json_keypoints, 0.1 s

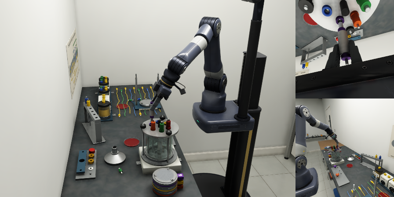R 488 329 1149, 50 0 -87, -1 100 0, 23. Base. Camera 673 1534 1713, -12 -91 -39, -99 13 0
{"arm": {"points": [427.8, 329.4, 1253.2, 487.7, 308.0, 1149.2, 487.5, 350.9, 1149.1]}, "base": [0.0, 0.0, 0.000]}

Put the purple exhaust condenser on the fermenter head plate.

{"arm": {"points": [424.5, 329.4, 1249.3, 486.5, 311.4, 1146.6, 486.1, 347.9, 1146.4]}, "base": [0.0, 0.1, 0.000]}
